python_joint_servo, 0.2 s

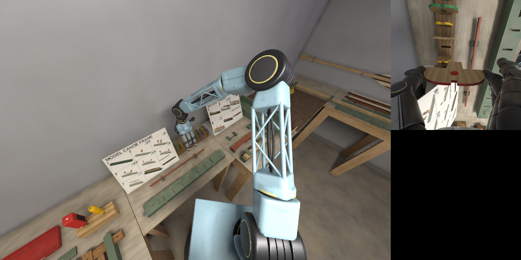R joints -1 47 47 105 -46 48 -155, 596 374 203, 1 1 -100, -70 -72 -1, 124, tips 0 -78 176, 30 95 176, 0 70 179, -30 95 176. Torso joints 652. Base. Camera 18 213 952, 66 9 -74, 13 -99 0
arm.servo_j([-0.011, 0.818, 0.821, 1.841, -0.802, 0.834, -2.701])
arm.gripper.move(0.124)
arm.move_thumb(0.000, -0.078, 0.176)
arm.move_index(0.030, 0.095, 0.176)
arm.move_middle(0.000, 0.070, 0.179)
arm.move_ring(-0.030, 0.095, 0.176)
torso.move(0.652)
base.move(0.000, 0.000, 0.000)

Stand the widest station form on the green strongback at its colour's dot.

arm.servo_j([0.005, 0.747, 0.835, 1.979, -0.798, 0.774, -2.638])
arm.gripper.move(0.109)
arm.move_thumb(0.000, -0.047, 0.178)
arm.move_middle(0.000, 0.023, 0.175)
